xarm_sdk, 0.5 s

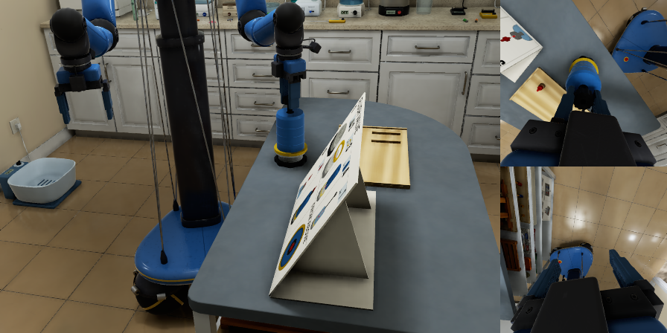R 541 -246 215, 0 0 -100, 0 -100 0, 94. L 495 276 180, 0 0 -100, -96 -26 0, 35. Base. Camera 1753 8 669, -88 10 -47, 14 99 -5
right.set_servo_cartesian([540.7, -245.6, 214.5, -180.0, 0.0, 0.0])
right.set_gripper_position(850)
left.set_servo_cartesian([494.9, 276.3, 180.1, 179.8, 0.0, -74.6])
left.set_gripper_position(312)
base.move(0.0, 0.0, 0.0)

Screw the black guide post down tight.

right.set_servo_cartesian([541.7, -245.3, 214.1, -180.0, 0.0, 0.0])
left.set_servo_cartesian([495.4, 275.1, 174.6, 179.8, 0.1, -141.6])
left.set_gripper_position(197)
base.move(0.0, -0.1, 0.0)
